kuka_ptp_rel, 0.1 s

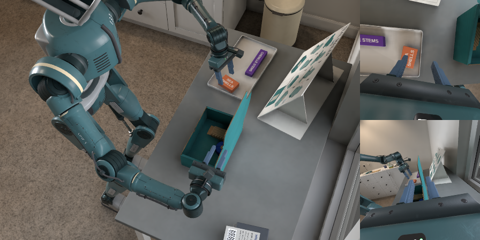R joints 50 26 -15 47 116 -93 96, 593 -200 1039, 9 100 -4, 100 -9 -2, 30. L joints 50 50 -59 104 60 -80 26, 489 231 885, 24 -10 -97, -34 -94 2, 61. Torso joints 429. Base. Camera 793 -904 2322, -24 51 -83, 94 35 -5

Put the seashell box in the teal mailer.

L: PTP_REL {A1 -2.01, A2 2.08, A3 0.16, A4 -0.24, A5 -0.05, A6 3.35, A7 -2.47}
